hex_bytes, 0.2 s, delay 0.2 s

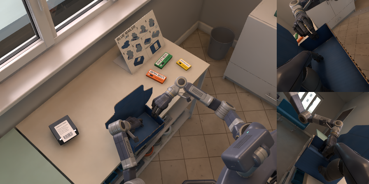R 110 1403 790, -39 84 -38, -61 -54 -58, 6, tips 15 37 122, 23 58 124, 7 58 123, -10 43 56, -22 42 51. L -11 1442 708, 0 100 3, -66 2 -75, 95, tips 16 7 123, 24 -103 125, 6 -103 125, -10 -40 66, -22 -39 59. Base. Camera 1458, 0 83 56, 100 -1 0

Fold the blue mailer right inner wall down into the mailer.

80480782298B7FC7FBFFF7F97C88168038158017FF81880C800800800800800800800800800800800800097800800800800800800800800800800800800800800800800800800
